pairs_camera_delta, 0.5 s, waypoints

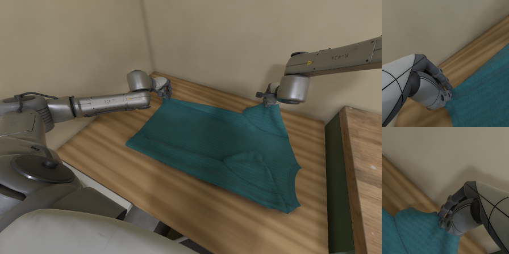R 333 -99 719, 8 51 86, 27 -84 47, 0, tips 18 47 132, 26 61 135, 7 60 135, -11 56 132. L -123 -159 851, 9 48 87, -42 81 -40, 0, tips 18 -48 131, 24 -62 135, 7 -59 134, -11 -57 131. Base. Head 26 49. Camera 595, 0 -66 -75

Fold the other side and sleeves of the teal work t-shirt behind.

R: position x=+1 y=+0 z=+1 rotation rx=-0.3 ry=+0.5 rz=-0.1 thumb thumb_x=+1 thumb_y=+15 thumb_z=-6 index index_x=-3 index_y=-12 index_z=-5 middle middle_x=+0 middle_y=-5 middle_z=-2 ring ring_x=+0 ring_y=-1 ring_z=+0 | L: position x=+1 y=+1 z=+1 rotation rx=-0.2 ry=+0.0 rz=+0.0 thumb thumb_x=+0 thumb_y=-12 thumb_z=-5 index index_x=-1 index_y=+11 index_z=-4 middle middle_x=+0 middle_y=+3 middle_z=-1 ring ring_x=+0 ring_y=+0 ring_z=+0 | base forward=+0 left=+0 turn_left=+0.0
